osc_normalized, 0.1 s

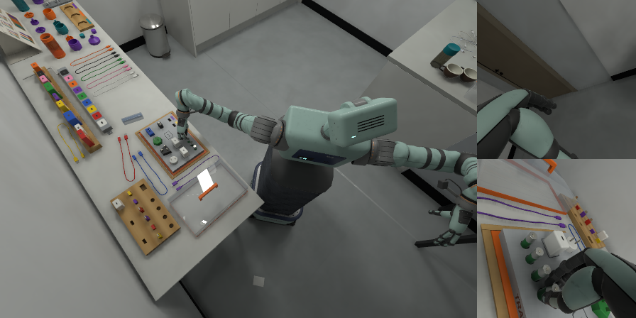R 42 -619 50, -3 0 -100, 99 -14 -3, 6, tips 12 29 105, 20 46 105, 5 49 106. L 351 370 306, 0 0 -100, -100 0 0, 81, tips 13 10 103, 18 -89 104, 3 -90 105. Base. Camera 591 -296 1019, -44 -3 -90, -18 98 6

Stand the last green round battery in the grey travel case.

[0.000, 0.000, 0.000, 0.000, 0.000, 0.000, 1.00, 0.001, -0.018, 0.006, 0.004, 0.006, 0.003, 0.003, 0.008, 0.002, 0.000, 0.000, 0.000, 0.000, 0.000, 0.000, -1.00, 0.000, 0.000, 0.000, 0.000, 0.000, 0.000, 0.000, 0.000, 0.000, 0.000, 0.000, 0.000]
